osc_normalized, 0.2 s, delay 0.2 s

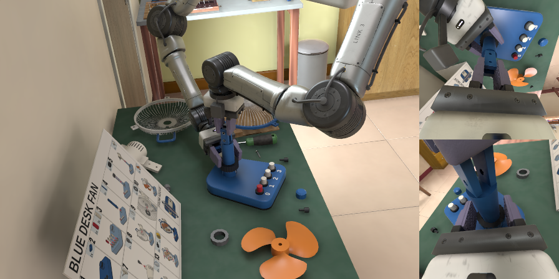R 320 -30 91, 19 94 -27, 98 -20 0, 54. L 321 -28 193, -1 -1 -100, -45 89 0, 21. Base. Camera 898 769 812, -45 -70 -55, -80 59 -9

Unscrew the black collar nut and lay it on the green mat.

[0.005, -0.011, 0.009, -0.002, -0.004, 0.405, 0.05, 0.000, 0.000, 0.000, 0.000, 0.000, 0.000, 0.99, 0.000, 0.000, 0.000]
